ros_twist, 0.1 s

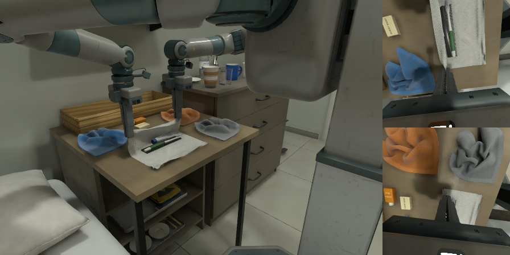R 521 -37 844, 0 0 -100, -100 0 0, 3. L 516 199 836, 0 0 -100, -100 -1 1, 4. Base. Camera -176 597 1160, 65 -67 -37, -72 -70 -1

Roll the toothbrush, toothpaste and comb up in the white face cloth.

right_twist: {linear: {x: -0.004, y: 0.000, z: -0.001}, angular: {x: 0.00, y: 0.00, z: 0.00}}
right_gripper: {position: 0.004}
left_twist: {linear: {x: 0.000, y: 0.000, z: 0.000}, angular: {x: 0.00, y: 0.00, z: 0.00}}
left_gripper: {position: 0.005}
cmd_vel: {linear: {x: 0.000, y: 0.000}, angular: {z: 0.00}}
